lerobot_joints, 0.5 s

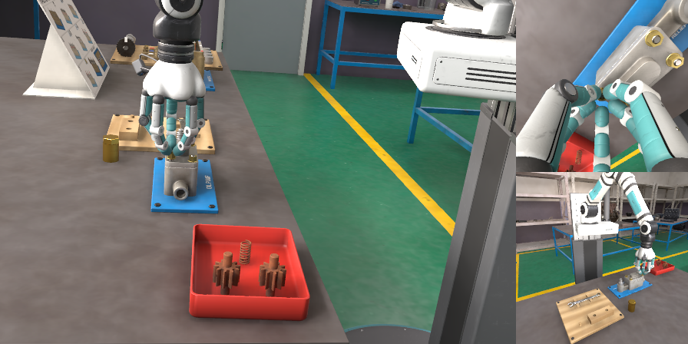R joints -22 44 100 0 36 -156, 565 203 100, 0 0 -100, -100 3 0, 16, tips 0 -15 146, 15 -5 147, 9 13 146, -9 13 147, -15 -5 146. Torso joints 715. Camera 346 1198 441, 6 -94 -35, -99 -10 9
{"j1.pos": -21.9, "j2.pos": 43.6, "j3.pos": 100.0, "j4.pos": -0.1, "j5.pos": 36.3, "j6.pos": -156.3, "grip.pos": 10, "thumb_x.pos": 0.0, "thumb_y.pos": -15.4, "thumb_z.pos": 146.2, "index_x.pos": 15.1, "index_y.pos": -5.0, "index_z.pos": 146.5, "middle_x.pos": 9.0, "middle_y.pos": 13.1, "middle_z.pos": 146.2, "ring_x.pos": -9.4, "ring_y.pos": 13.0, "ring_z.pos": 146.6, "little_x.pos": -14.7, "little_y.pos": -4.9, "little_z.pos": 146.3, "t1.pos": 715.1}

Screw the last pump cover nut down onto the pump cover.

{"j1.pos": -21.8, "j2.pos": 44.5, "j3.pos": 100.0, "j4.pos": 0.3, "j5.pos": 35.2, "j6.pos": -134.1, "grip.pos": 6, "thumb_x.pos": 0.0, "thumb_y.pos": -14.1, "thumb_z.pos": 146.5, "index_x.pos": 13.7, "index_y.pos": -4.5, "index_z.pos": 146.0, "middle_x.pos": 7.9, "middle_y.pos": 12.0, "middle_z.pos": 146.9, "ring_x.pos": -6.5, "ring_y.pos": 9.4, "ring_z.pos": 146.3, "little_x.pos": -9.3, "little_y.pos": -3.1, "little_z.pos": 146.9, "t1.pos": 715.0}
